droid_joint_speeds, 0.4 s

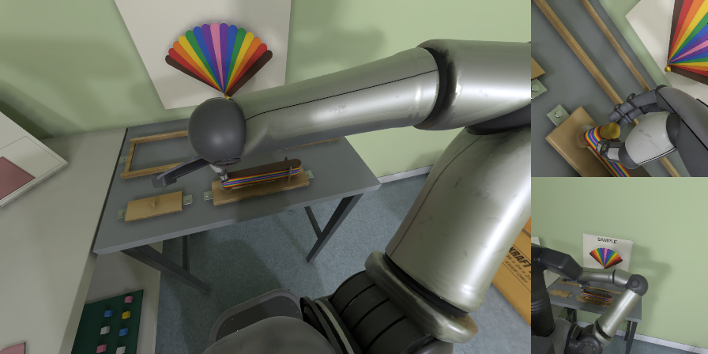R joints 152 38 64 129 -80 -71 86, 389 -29 77, -1 0 -100, 100 -3 -1, 23, tips 13 22 104, 20 57 105, 5 58 106, -8 33 56. Torso joints 523. Base. Camera 121 -27 389, 58 -21 -79, -34 -94 0

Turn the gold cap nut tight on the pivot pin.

[-0.59, 0.52, 0.32, -0.26, 0.72, 0.45, -2.72, 0.71, 0.000, 0.000, 0.000, 0.000, 0.000, 0.000, 0.000, 0.000, 0.000, 0.000, 0.000, 0.000, -0.001, 0.000, 0.000, 0.000]
